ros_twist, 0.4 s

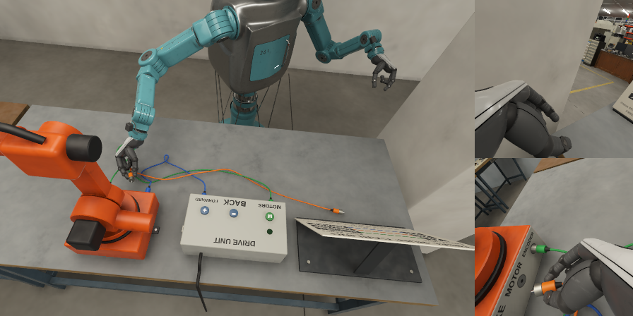R 319 -761 69, 83 -23 -51, -50 -71 -49, 1, tips 9 35 123, 21 58 125, 7 45 63. L 553 275 207, 45 -68 -58, -83 -56 0, 17, tips 15 -25 125, 16 -69 126, 6 -44 74. Base. Camera 912 -764 886, -45 37 -81, 57 82 6

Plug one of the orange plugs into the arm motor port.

right_twist: {linear: {x: 0.032, y: -0.030, z: -0.032}, angular: {x: 0.03, y: -0.02, z: -0.18}}
right_gripper: {position: 0.000}
right_thumb: {thumb_x: 0.002, thumb_y: -0.006, thumb_z: 0.003}
right_index: {index_x: -0.003, index_y: 0.005, index_z: 0.003}
right_middle: {middle_x: 0.000, middle_y: 0.000, middle_z: 0.000}
left_twist: {linear: {x: 0.000, y: 0.000, z: 0.000}, angular: {x: 0.00, y: 0.00, z: 0.00}}
left_gripper: {position: 0.016}
left_thumb: {thumb_x: 0.000, thumb_y: 0.000, thumb_z: 0.000}
left_index: {index_x: 0.000, index_y: 0.000, index_z: 0.000}
left_middle: {middle_x: 0.000, middle_y: 0.000, middle_z: 0.000}
cmd_vel: {linear: {x: 0.000, y: 0.000}, angular: {z: 0.000}}
